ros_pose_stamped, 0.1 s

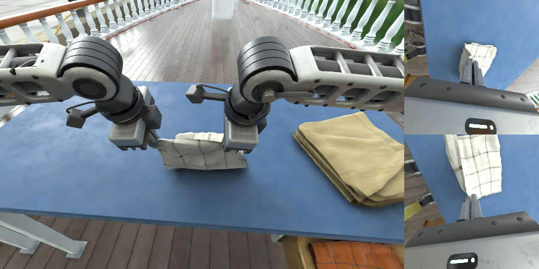R 391 -45 974, 30 10 -95, 95 -2 30, 2. L 392 126 973, 30 -10 -95, 96 2 30, 3. Base. Head 2 45. Camera 121 3 1269, 71 3 -71, 4 -100 0
right_pose: {position: {x: 0.3915, y: -0.0452, z: 0.9743}, orientation: {x: 0.701, y: 0.696, z: 0.142, w: 0.070}}
right_gripper: {position: 0.0019}
left_pose: {position: {x: 0.3917, y: 0.1262, z: 0.9728}, orientation: {x: 0.696, y: 0.700, z: 0.069, w: 0.143}}
left_gripper: {position: 0.0028}
base: {forward: 0.0000, left: 0.0000, turn_left: 0.000}
head: {pan: 0.036, tilt: 0.787}

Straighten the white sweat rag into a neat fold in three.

right_pose: {position: {x: 0.3724, y: -0.0448, z: 0.9559}, orientation: {x: 0.702, y: 0.697, z: 0.133, w: 0.062}}
right_gripper: {position: 0.0000}
left_pose: {position: {x: 0.3728, y: 0.1261, z: 0.9546}, orientation: {x: 0.699, y: 0.700, z: 0.059, w: 0.135}}
left_gripper: {position: 0.0053}
base: {forward: 0.0000, left: -0.0001, turn_left: 0.000}
